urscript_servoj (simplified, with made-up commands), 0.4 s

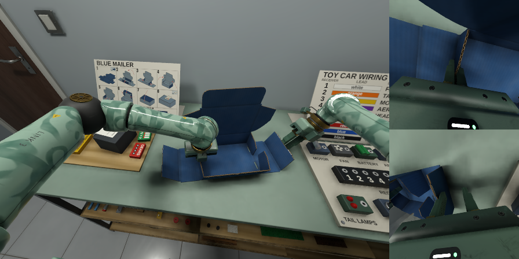R joints 79 39 -72 48 136 -104 23, 589 -310 849, -11 46 -88, 22 -85 -47, 38. L joints 91 15 -105 95 93 -91 128, 494 39 821, 22 5 -97, 26 -97 1, 2. Torso joints 283. Base. Head 8 46. Camera 166 11 1320, 69 10 -71, 14 -99 0
right: servoj([1.3770, 0.6752, -1.2600, 0.8376, 2.3664, -1.8170, 0.4027])
right: rq_move(166)
left: servoj([1.5872, 0.2694, -1.8262, 1.6645, 1.6217, -1.5798, 2.2302])
left: rq_move(250)
set_torso([0.283])
set_base([0.000, 0.000, 0.0000])
set_head([0.1427, 0.7978])

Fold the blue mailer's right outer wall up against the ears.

right: servoj([1.3137, 0.6110, -1.1896, 0.7257, 2.5362, -1.8755, 0.3505])
right: rq_move(134)
left: servoj([1.5660, 0.2709, -1.8274, 1.6418, 1.6104, -1.5606, 2.2035])
left: rq_move(255)
set_base([0.000, 0.000, 0.0006])
